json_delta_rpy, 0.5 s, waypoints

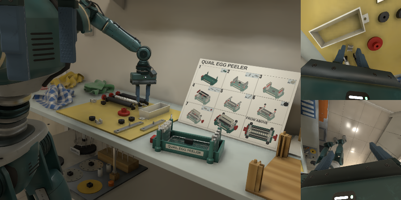R 303 -373 1243, 0 0 -100, 0 -100 0, 110. L 257 570 922, 0 -1 -100, -90 -43 1, 33. Base. Camera 481 -707 1304, -14 95 -28, 99 16 4

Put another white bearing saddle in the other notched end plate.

{"right": {"position": {"x": 0.1, "y": 0.0, "z": -0.1}}, "left": {"position": {"x": -5.7, "y": 11.8, "z": -12.4}, "rotation": {"roll": 1.1, "pitch": 0.0, "yaw": 1.4}}, "base": {"forward": 0.2, "left": 0.1, "turn_left": 0.0}}
